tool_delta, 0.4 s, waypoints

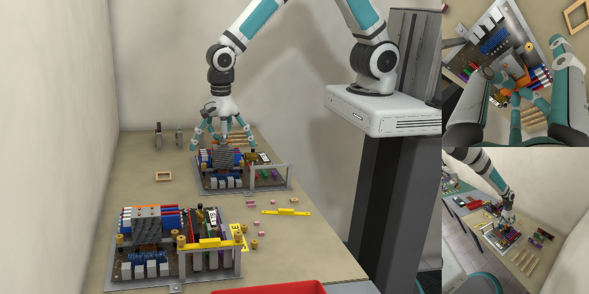R 7 426 1092, 2 100 2, -15 -1 99, 14, tips 0 -15 132, 89 -29 145, 8 12 133, -8 12 133, -89 -29 145. Base. Camera 1332, 0 38 93, 100 -1 0

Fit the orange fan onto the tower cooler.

R500500500500500500504t500498500i504499498m502502500r498502500l496498498 B500500500
